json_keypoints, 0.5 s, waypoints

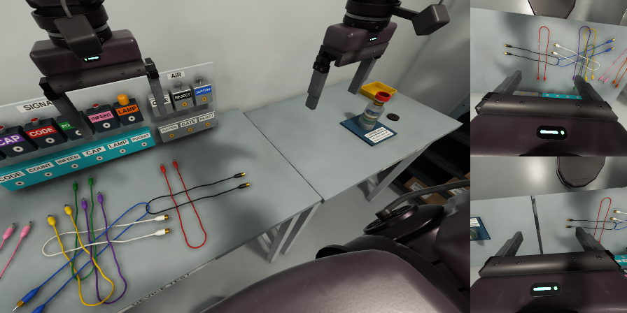R 344 -383 381, 0 0 -100, 0 100 0, 110. L 444 -1 388, 0 0 -100, 0 100 0, 110. Base. Head -28 48. Camera 124 -38 589, 59 -31 -74, -47 -88 0
{"right": {"points": [344.0, -383.4, 501.3, 343.8, -448.2, 381.2, 343.7, -318.2, 381.3]}, "left": {"points": [444.2, -1.1, 507.6, 443.9, 64.0, 387.7, 444.0, -66.0, 387.6]}, "base": [0.0, 0.0, 0.000], "head": [-0.490, 0.835]}

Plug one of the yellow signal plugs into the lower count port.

{"right": {"points": [343.9, -384.5, 500.9, 343.7, -449.3, 380.8, 343.7, -319.3, 381.0]}, "left": {"points": [470.1, 27.9, 458.7, 447.2, 67.2, 330.0, 512.6, -43.3, 350.4]}, "base": [0.0, 0.1, 0.000]}
